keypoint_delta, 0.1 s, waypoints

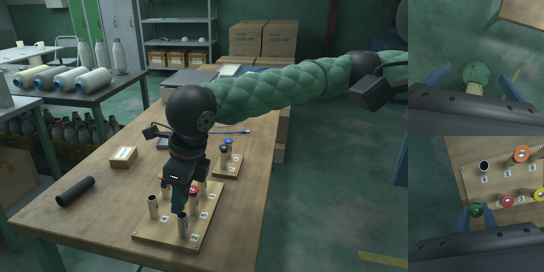R -62 385 450, -17 98 5, 29 0 96, 28. L 227 217 232, 0 100 0, 29 0 96, 110. Camera 497, -2 46 89, 100 3 0

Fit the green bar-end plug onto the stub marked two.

R502509500509500527493500472 L500500500500500501500500501
